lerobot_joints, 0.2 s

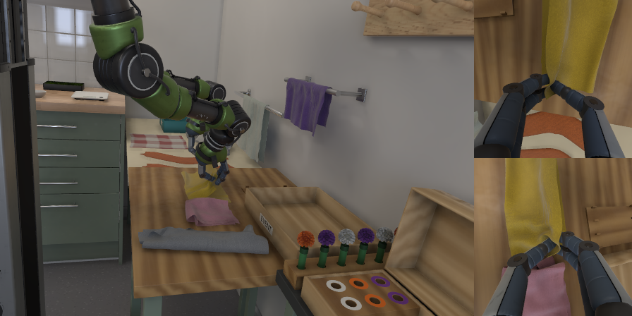R joints -36 12 65 33 -86 16, 422 141 69, 24 48 -84, 96 0 28, 0, tips 0 -3 146, 12 5 147, -12 5 147. L joints 26 4 77 -3 -110 -32, 422 352 69, 23 -21 -95, -97 0 -23, 0, tips 0 5 142, 12 -6 145, -12 -5 145. Torso joints 794. Camera 199 -919 455, 25 93 -28, 97 -23 10
{"right_j1.pos": -35.7, "right_j2.pos": 11.6, "right_j3.pos": 64.5, "right_j4.pos": 33.4, "right_j5.pos": -86.1, "right_j6.pos": 16.3, "right_grip.pos": 0, "right_thumb_x.pos": 0.0, "right_thumb_y.pos": -3.0, "right_thumb_z.pos": 145.8, "right_index_x.pos": 11.5, "right_index_y.pos": 5.1, "right_index_z.pos": 147.5, "right_middle_x.pos": -11.5, "right_middle_y.pos": 4.9, "right_middle_z.pos": 147.4, "left_j1.pos": 26.3, "left_j2.pos": 4.3, "left_j3.pos": 77.5, "left_j4.pos": -3.5, "left_j5.pos": -110.0, "left_j6.pos": -32.3, "left_grip.pos": 0, "left_thumb_x.pos": 0.0, "left_thumb_y.pos": 4.5, "left_thumb_z.pos": 142.1, "left_index_x.pos": 11.5, "left_index_y.pos": -5.8, "left_index_z.pos": 144.7, "left_middle_x.pos": -11.5, "left_middle_y.pos": -5.3, "left_middle_z.pos": 145.0, "t1.pos": 794.1}

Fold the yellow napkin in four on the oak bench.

{"right_j1.pos": -34.4, "right_j2.pos": 15.8, "right_j3.pos": 55.1, "right_j4.pos": 33.9, "right_j5.pos": -83.2, "right_j6.pos": 12.7, "right_grip.pos": 0, "right_thumb_x.pos": 0.0, "right_thumb_y.pos": 15.6, "right_thumb_z.pos": 135.6, "right_index_x.pos": 11.5, "right_index_y.pos": -11.2, "right_index_z.pos": 139.4, "right_middle_x.pos": -11.5, "right_middle_y.pos": -10.8, "right_middle_z.pos": 139.6, "left_j1.pos": 24.7, "left_j2.pos": 9.4, "left_j3.pos": 67.7, "left_j4.pos": -3.9, "left_j5.pos": -108.2, "left_j6.pos": -30.2, "left_grip.pos": 0, "left_thumb_x.pos": 0.0, "left_thumb_y.pos": -5.2, "left_thumb_z.pos": 137.2, "left_index_x.pos": 11.5, "left_index_y.pos": 1.5, "left_index_z.pos": 141.2, "left_middle_x.pos": -11.5, "left_middle_y.pos": 3.2, "left_middle_z.pos": 141.5, "t1.pos": 794.1}
